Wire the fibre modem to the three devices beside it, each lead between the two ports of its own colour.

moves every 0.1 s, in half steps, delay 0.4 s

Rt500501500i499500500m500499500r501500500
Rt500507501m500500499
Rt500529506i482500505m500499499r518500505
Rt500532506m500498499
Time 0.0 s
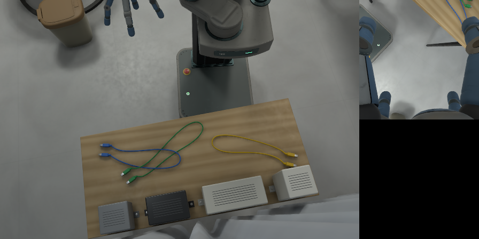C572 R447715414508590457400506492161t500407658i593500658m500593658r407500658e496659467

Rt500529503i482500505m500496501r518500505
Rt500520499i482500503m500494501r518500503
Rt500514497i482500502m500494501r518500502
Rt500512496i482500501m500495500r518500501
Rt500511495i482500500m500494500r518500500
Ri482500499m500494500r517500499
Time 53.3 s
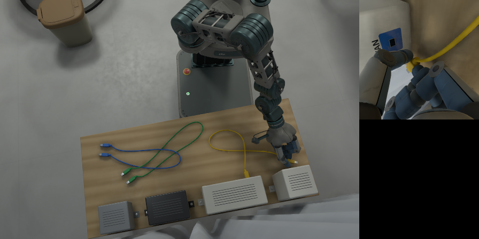C572 R589795310540564435554542573006t500473663i476500596m500498648r513500626e539691380

R488470573
R490478556e496470536
R495488530
R501496510
hold
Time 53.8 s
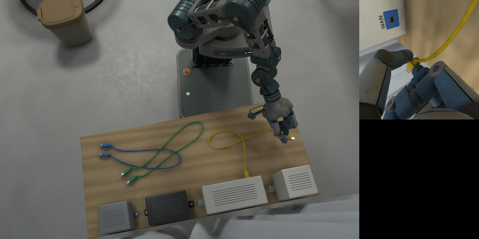C572 R585784331540564434554542573006t500473663i476500596m500498648r513500626e535679397

R500500500
hold
B501500497
B504500488
B507500475
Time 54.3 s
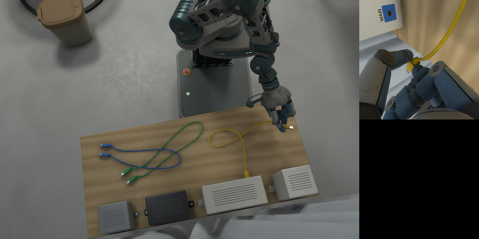C572 R584781339540564434554542573006t500473663i476500596m500498648r513500626e534676402

R498500499 B511500462
B515499451
R497500498 B518499441
B520499434
B522499429
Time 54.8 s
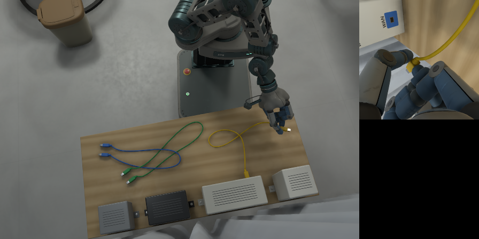C572 R580781335537564433556542571006t500473663i476500596m500498648r513500626e533676400

B523498425
B523498423
B523498424
B522498429
B520498434
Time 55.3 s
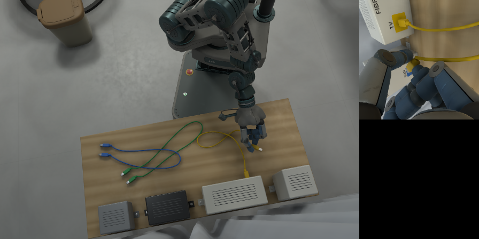C572 R551781317522564427571542557006t500473663i476500596m500498648r513500626e519675391

B518499442
B516499451
B512499461
B508499472
B504500486
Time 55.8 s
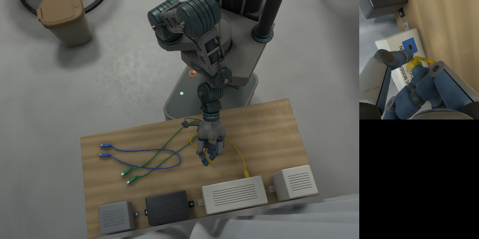C572 R510781304500564424584542535005t500473663i476500596m500498648r513500626e500675384

R504500500
hold
hold
hold
hold
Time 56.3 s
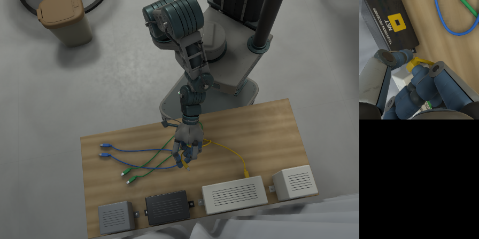C572 R490781302490564424588542524005t500473663i476500596m500498648r513500626e491675383

R492502502500502488500
R482506505500504474500
R473510504503506459500
R471512500505508451500
R469508497509510446500
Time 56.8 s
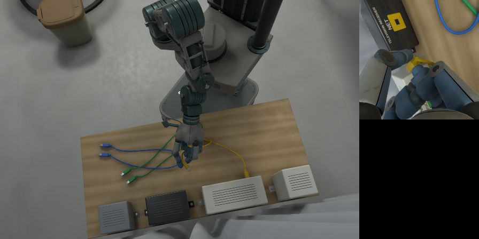C572 R491781302491564424588541524005t500473663i476500596m500498648r513500626e491676383

R467506495510510444500
R468504494511508445500
R469504492511508445500
R469504492516508446500
R468504491518508447500
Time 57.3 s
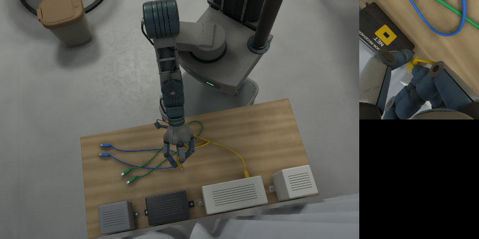C572 R485784303511567427598503517005t500473663i476500596m500498648r513500626e476674381

R466504490521508449500
R467506488524508449500
R471506486525506450500
R471506482527506451500
R475508477529506455500
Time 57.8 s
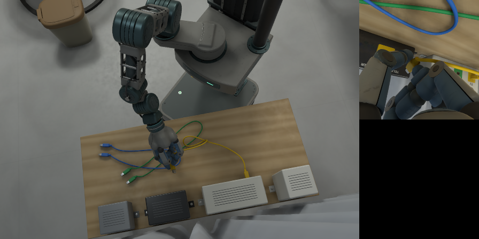C572 R477785301536565433590457506005t500474663i476500596m500498648r513500626e456680378

R480508473531506456500
R487510468530506460500
R491512466526504467500
R498512470516502479500
R502512475
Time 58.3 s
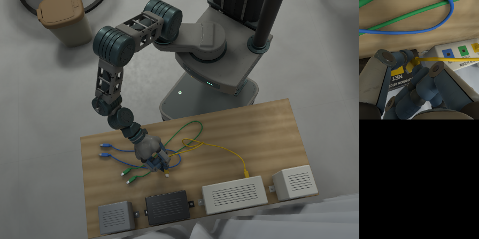C572 R471786297559559446564424486005t500473663i476500596m500498648r513500626e440692371

R503508485
hold
hold
hold
hold
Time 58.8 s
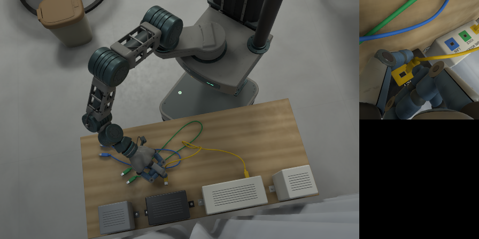C572 R470789290570554453547416472005t500473663i476500596m500498648r513500626e434704361

R497500486501494498500
R493502474502486497500
R495506468502486497500
R496506469501490498500
R501502477
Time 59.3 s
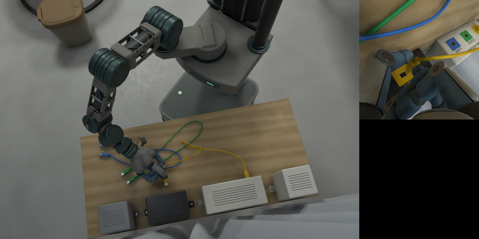C572 R470789289570554453547416472005t500473663i476500596m500498648r513500626e434704360

R502500482
R503500488
R502500489
hold
R500498496
